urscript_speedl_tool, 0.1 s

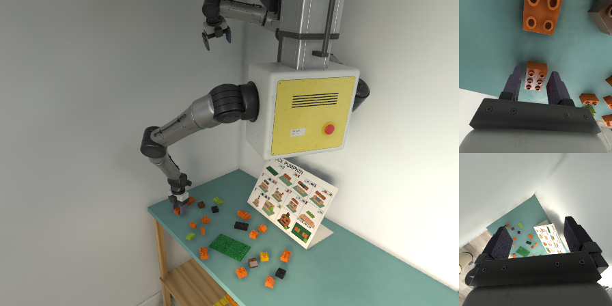R -50 141 1421, 12 85 52, 91 -30 28, 94. L -238 924 1222, 0 100 0, 82 0 -58, 47. Base. Camera 947, 1 44 90, 100 -2 0

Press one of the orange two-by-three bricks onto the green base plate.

speedl(in_tool([0.000, 0.000, 0.000, 0.00, 0.00, 0.00]), a=5) # right
rq_move(0) # right
speedl(in_tool([0.003, 0.000, 0.004, 0.00, 0.00, 0.00]), a=5) # left
rq_move(129) # left
set_base([0.000, 0.000, 0.00])
